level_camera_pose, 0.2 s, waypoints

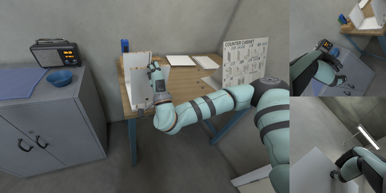R 27 214 388, -28 8 96, 2 -100 9, 9, tips 11 28 104, 15 48 104, 2 51 105. L -396 141 138, 0 100 0, -1 0 -100, 18, tips 13 -24 104, 20 -55 105, 5 -55 105. Base. Head -14 32. Camera 443, 3 68 74, 100 -5 0
R507554347472508596502400509009t500500500i500500500m500500500 L401535284500600500499500400018t500500500i500500500m500500500 B500500500 E500500

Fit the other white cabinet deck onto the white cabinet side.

R506554347473509596503401510000t501526488i501487494m501490495 Lt500501500
